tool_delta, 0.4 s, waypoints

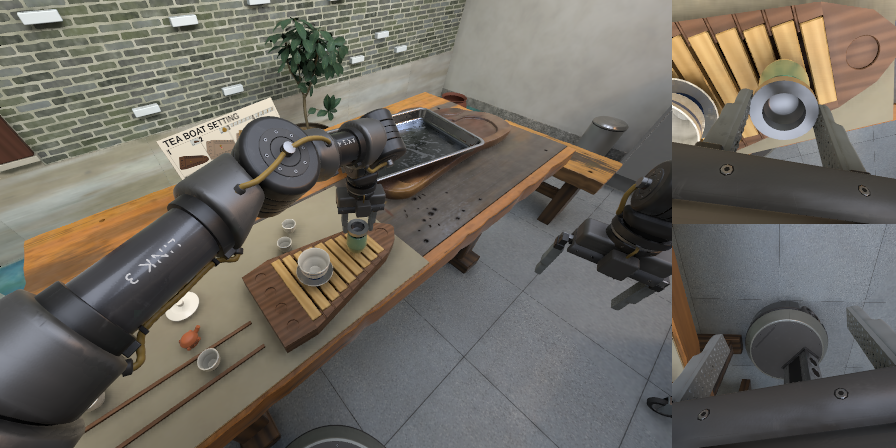R 439 427 258, 0 100 0, 79 0 -61, 110. L 57 518 485, 0 100 0, 99 0 13, 57. Base. Head 1 46. Camera 658, 0 72 69, 100 0 0

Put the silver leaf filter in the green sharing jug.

R500500500 L500500512500500500493 E500500
